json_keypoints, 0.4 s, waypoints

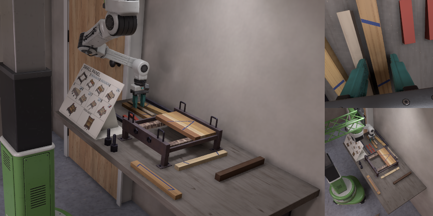R 656 276 57, 0 0 -100, -100 1 0, 40. Base. Camera -605 -1427 842, 60 72 -35, 78 -62 8
{"arm": {"points": [655.4, 276.7, 176.8, 685.9, 276.1, 56.9, 625.7, 276.4, 56.7]}, "base": [0.0, 0.0, 0.000]}

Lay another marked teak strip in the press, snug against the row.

{"arm": {"points": [655.2, 277.4, 136.7, 684.1, 276.8, 16.8, 626.9, 277.1, 16.7]}, "base": [0.2, 0.1, 0.000]}
